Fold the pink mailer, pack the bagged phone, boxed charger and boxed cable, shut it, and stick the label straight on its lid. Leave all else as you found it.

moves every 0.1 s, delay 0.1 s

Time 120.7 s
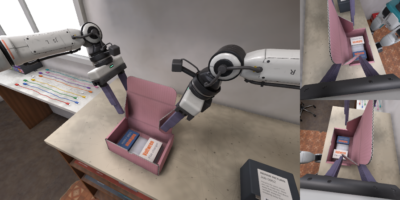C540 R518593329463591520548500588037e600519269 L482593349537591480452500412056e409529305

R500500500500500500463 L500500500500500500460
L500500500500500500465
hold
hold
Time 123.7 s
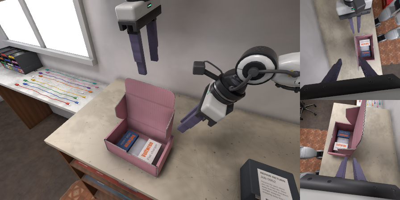C540 R529591323463591520548500588022e610518261 L504551348510599511453514413067e435500304

L500511501502500501500
hold
L500501500
L500501500
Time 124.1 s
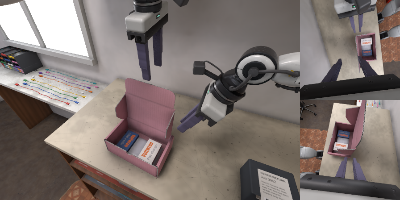C540 R529591323463591520548500588022e610518261 L505555348508599514453516413067e435501304

hold
hold
L501510502498500502500
L502518504496500503500
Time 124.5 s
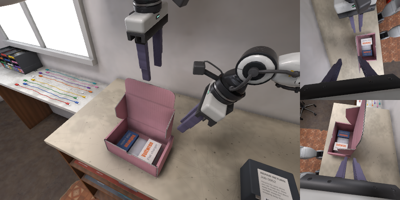C540 R529591323463591520548500588022e610518261 L505557349507599512453514413067e436502304

L502516503496500502500
L500508500
R500500500 L497505496
L496506493499500501500
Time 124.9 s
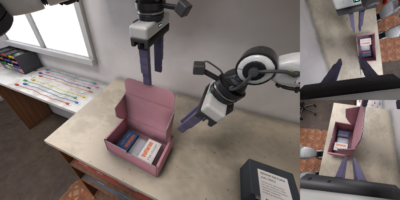C540 R529591323463591520548500588022e610518261 L505561349505599509452510413067e438504306

L494508490
L493510487
L491513483501500499500
L490517481502500498500
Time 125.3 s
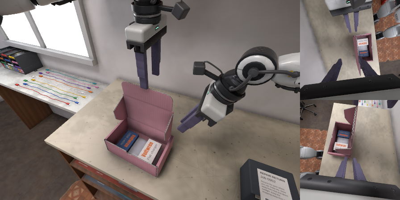C540 R529591323463591520548500588022e610519261 L502561343504600508452509413067e432504305

L490523481503500498500e472502495
L490527482504500498500
L489527480505500497500
L488526477505500497500
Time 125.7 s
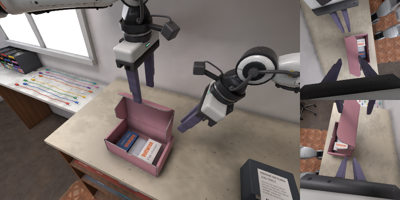C540 R529591323463591520548500588022e610518261 L497570334507599513453515413067e421504302

L488529477
L490533480
L492536485497500501500
L495536489495500502500
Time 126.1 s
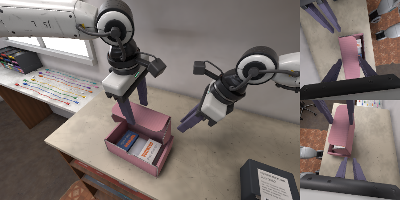C540 R529591323463591520548500588022e610518261 L493583325508599514453516413067e414509302

L497533493496500502500e505510506
L498529496499500501500
L497525496508500496500
L496521494515500492500
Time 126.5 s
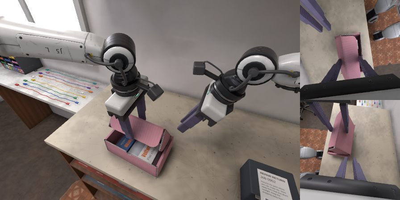C540 R529592323463591520548500588022e610518261 L491596323508598515453517414068e413514303

L497512494511500493500
hold
L500501500500499500500
hold
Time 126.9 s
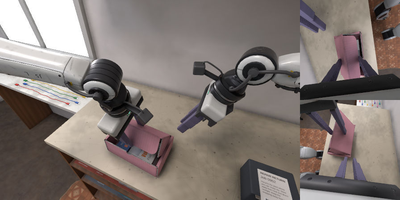C540 R529592323463591520548500588022e610518261 L490599321514596525455529416068e408515302

L500500500
L500502500501500500500
L498509498508500496500
L497515496513500493500
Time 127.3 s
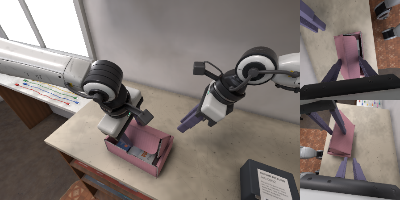C540 R529592323463591520548500588022e610518261 L490601321516594530455534418068e407516301

L498515497507500496500
L500512500497500501500e505501503
L501509502491500504500
L500508501489500506500
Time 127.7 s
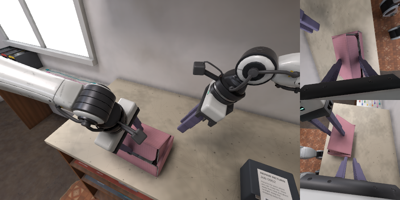C540 R529592323463591520548500588022e610518261 L490605320517593532455536418068e407518302

L498507498485500508500
L497505496481500511500
L497504495479500511500
L498505495480500510500
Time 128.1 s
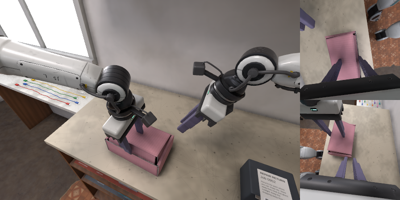C540 R529592323463591520548500588022e610518261 L489607319504600507452508412068e415518305

L498506495484500508500
L499507496489500506500
L499507498494500503500
L500506498
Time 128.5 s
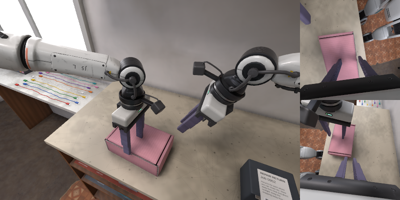C540 R529592323463591520548500588022e610518261 L488610318495599490453489413067e422521308

L500504499499500501500
hold
hold
R514497495 L499484498
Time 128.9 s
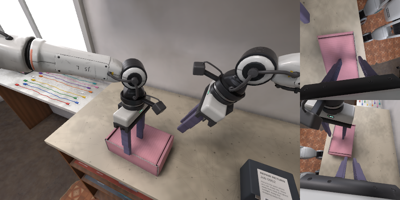C540 R529592323463591520548500588022e610518261 L489610318494599490453489413067e422521309

R530494490 L499468498
R542490485e528500469 L501473500
R549490482e530500462 L501490500
R551490482e529503459 Le502496499
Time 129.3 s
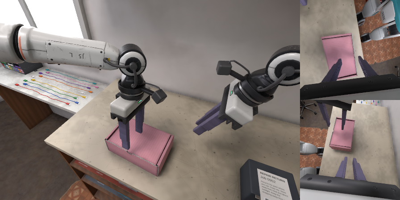C540 R546588317463591521548500588022e621519248 L488601317494599489453488413067e421517307

R551490481e525507460
R551489481e522507459
R552490481e518507460
R552490481e514508463
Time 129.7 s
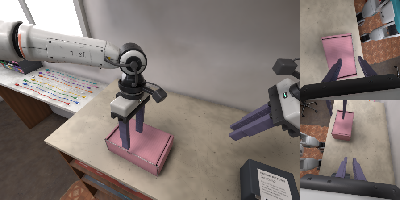C540 R569583308463590521548500588022e631522229 L488600317494599489453488413067e421516307

R552490482e511508465
R552490482e508507468
R550490482
R540492486
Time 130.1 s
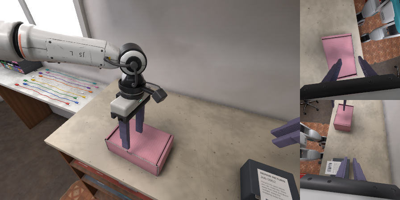C540 R591579299463590521548500588022e635526214 L488601317494599489453488413067e421516307

R528494491
R514497495
hold
hold
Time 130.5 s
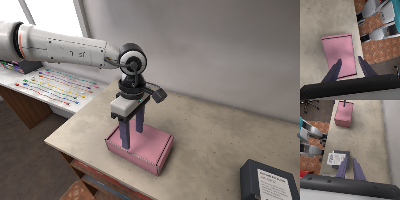C540 R598577297463591520548500588022e636527210 L488601317494599489453488413067e422516307

hold
hold
B499500499
B493500492
B481500479
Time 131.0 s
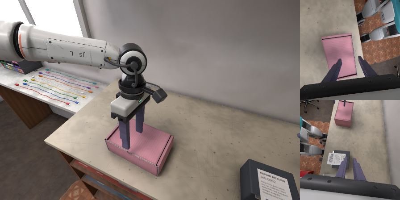C540 R598577297463591520548500588022e636527208 L488601317494599489453488413067e422516307

R501499498 B467501463
B454502450
L501499498 B446503441
B441503435
